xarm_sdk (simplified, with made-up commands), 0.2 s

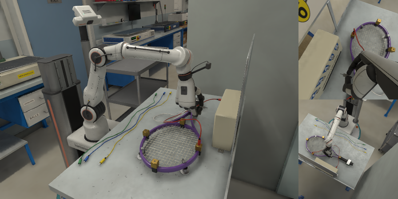R 675 144 124, 30 63 -72, -3 -74 -67, 0, tips 24 52 155, 26 77 157, 9 64 89, -14 61 79, -31 60 72. Base. Camera 870 -755 619, -43 79 -44, 89 46 -5
arm.set_servo_cartesian([674.9, 143.9, 124.3, -137.1, -11.7, -13.1])
arm.set_gripper_position(0)
arm.move_thumb(24.2, 51.7, 154.6)
arm.move_index(26.4, 77.4, 156.8)
arm.move_middle(9.1, 63.9, 88.8)
arm.move_ring(-14.0, 60.6, 79.1)
arm.move_little(-31.2, 59.7, 72.0)
base.move(0.0, 0.0, 0.0)

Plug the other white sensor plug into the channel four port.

arm.set_servo_cartesian([691.4, 143.7, 120.0, -137.1, -11.4, -13.4])
arm.move_thumb(25.2, 58.2, 151.6)
arm.move_index(27.4, 71.0, 153.3)
arm.move_middle(9.1, 63.9, 89.3)
arm.move_ring(-14.2, 60.6, 79.1)
arm.move_little(-30.4, 59.3, 72.4)
base.move(0.1, 0.0, 0.0)
